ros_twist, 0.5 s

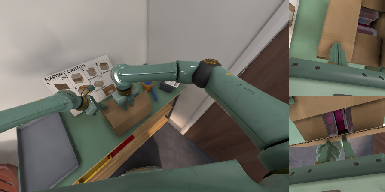R 423 39 202, -1 1 -100, 55 -84 -1, 30. L 470 184 153, 33 -49 -81, -83 -55 0, 0. Base. Head -7 50. Camera 126 -10 633, 64 -8 -77, -12 -99 0

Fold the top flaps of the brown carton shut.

right_twist: {linear: {x: 0.022, y: 0.014, z: -0.098}, angular: {x: -0.02, y: 0.00, z: 0.00}}
right_gripper: {position: 0.030}
left_twist: {linear: {x: 0.000, y: 0.000, z: 0.000}, angular: {x: 0.00, y: 0.00, z: 0.00}}
left_gripper: {position: 0.005}
cmd_vel: {linear: {x: 0.000, y: 0.000}, angular: {z: 0.000}}
head: {pan: 0.00, tilt: 0.00}
